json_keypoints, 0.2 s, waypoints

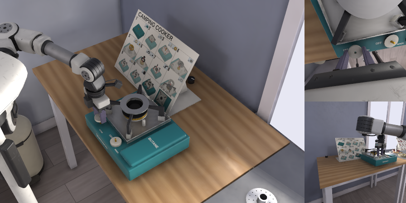R 522 -184 110, 0 -1 -100, -53 -85 1, 40. Base. Camera -259 -730 1089, 66 28 -70, 39 -92 -1
{"arm": {"points": [521.5, -183.3, 229.9, 537.4, -158.7, 109.7, 505.8, -209.6, 110.0]}, "base": [0.0, 0.0, 0.000]}

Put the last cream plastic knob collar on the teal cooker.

{"arm": {"points": [521.5, -182.8, 221.6, 534.8, -162.4, 101.4, 508.3, -205.1, 101.8]}, "base": [0.1, 0.0, 0.000]}
